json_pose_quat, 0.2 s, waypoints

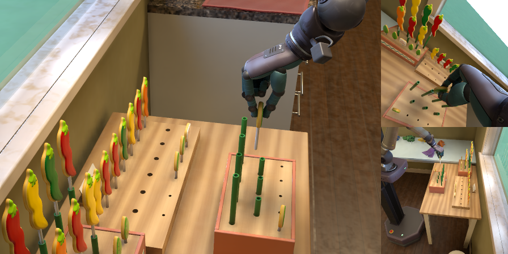R 412 336 333, 1 0 -100, 99 17 1, 0, tips 15 36 125, 17 55 126, 7 44 67, -10 41 60, -21 40 55. Base. Camera 250 1181 863, 28 -78 -56, -94 -34 2
{"arm": {"position": [0.412, 0.336, 0.333], "rotation": [0.003, 0.645, 0.764, 0.004], "gripper": 0.000, "thumb": [0.015, 0.036, 0.125], "index": [0.017, 0.055, 0.126], "middle": [0.007, 0.044, 0.067], "ring": [-0.010, 0.041, 0.060], "little": [-0.021, 0.040, 0.055]}, "base": [0.000, 0.000, 0.000]}

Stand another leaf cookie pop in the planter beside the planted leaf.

{"arm": {"position": [0.362, 0.327, 0.298], "rotation": [0.001, 0.643, 0.766, -0.001], "thumb": [0.016, 0.043, 0.123], "index": [0.018, 0.047, 0.124], "little": [-0.020, 0.040, 0.056]}}
